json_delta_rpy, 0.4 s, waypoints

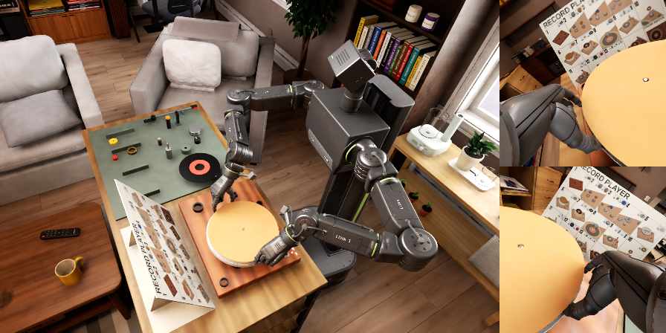R 544 87 110, -6 19 -98, 96 29 0, 42, tips 12 2 104, 12 77 106, 5 36 61, -8 34 54, -18 33 49. L 475 317 110, 6 -19 -98, -96 -29 0, 42, tips 12 -2 104, 13 -76 106, 5 -37 61, -8 -34 55, -18 -33 49. Base. Camera 754 762 1067, -28 -63 -73, -94 34 6

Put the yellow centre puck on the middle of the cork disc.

{"right": {"position": {"x": 3.9, "y": -10.5, "z": 3.5}, "rotation": {"roll": -0.1, "pitch": 0.0, "yaw": -0.1}, "grip": 0.67, "thumb": {"thumb_x": 0.4, "thumb_y": -7.8, "thumb_z": 0.0}, "index": {"index_x": 0.7, "index_y": 7.6, "index_z": 0.0}, "middle": {"middle_x": 0.0, "middle_y": 0.5, "middle_z": 0.1}, "ring": {"ring_x": 0.0, "ring_y": -0.5, "ring_z": 1.5}, "little": {"little_x": 0.0, "little_y": 0.0, "little_z": 1.0}}, "left": {"position": {"x": -2.9, "y": 9.0, "z": 3.2}, "rotation": {"roll": 0.0, "pitch": 0.1, "yaw": -0.3}, "grip": 0.66, "thumb": {"thumb_x": 0.6, "thumb_y": 7.6, "thumb_z": 0.0}, "index": {"index_x": -0.1, "index_y": -7.9, "index_z": 0.0}, "middle": {"middle_x": 0.0, "middle_y": 0.0, "middle_z": 1.5}, "ring": {"ring_x": 0.0, "ring_y": 0.0, "ring_z": 0.9}, "little": {"little_x": 0.0, "little_y": 0.0, "little_z": 1.0}}, "base": {"forward": 0.0, "left": 0.3, "turn_left": 0.0}}
